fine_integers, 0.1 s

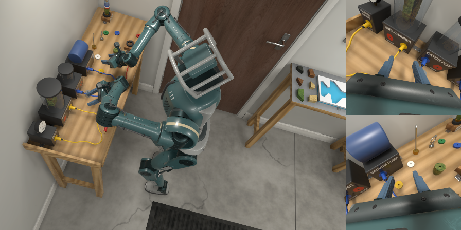R 527 -252 967, 72 -31 -61, -40 -92 0, 50. L 526 35 965, 72 31 -62, 40 -91 1, 50. Base. Camera 161 788 2318, -5 -51 -86, -96 -21 18
52696,-25202,96654,26182,-5437,12799,4978,52567,3464,96465,-26265,-5620,-12689,5040,0,0,0

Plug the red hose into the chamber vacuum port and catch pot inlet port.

49918,-28050,97104,24672,-8178,12073,4977,49760,6446,96880,-24623,-8437,-11838,5040,-13,-1,-2
